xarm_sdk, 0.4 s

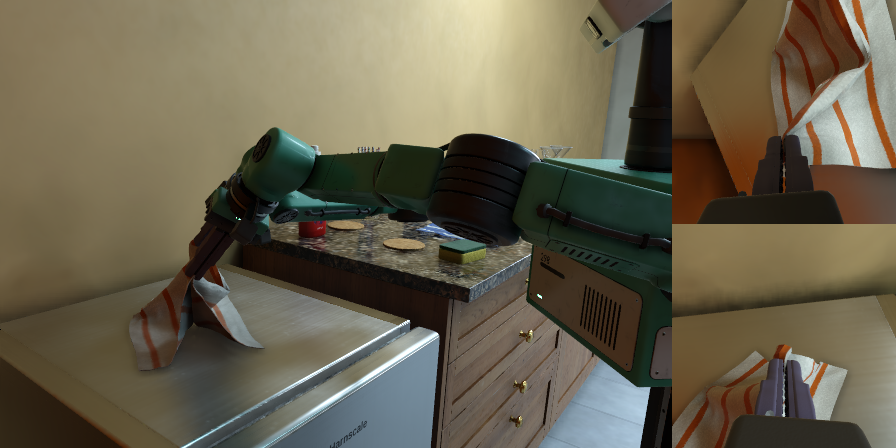R 617 -408 134, 51 -56 -65, -80 -58 -13, 2. L 605 -217 136, 54 -33 -77, -84 -23 -49, 2. Camera 498 581 387, -12 -97 -22, -99 12 4
right.set_servo_cartesian([617.5, -408.2, 133.6, -168.9, -48.3, -62.2])
right.set_gripper_position(19)
left.set_servo_cartesian([605.2, -217.0, 135.8, -147.5, -23.5, -89.1])
left.set_gripper_position(21)

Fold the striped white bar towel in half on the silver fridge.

right.set_servo_cartesian([575.7, -414.6, 161.9, -165.6, -48.2, -75.5])
right.set_gripper_position(41)
left.set_servo_cartesian([629.6, -210.3, 162.5, -135.6, -19.3, -107.0])
left.set_gripper_position(42)
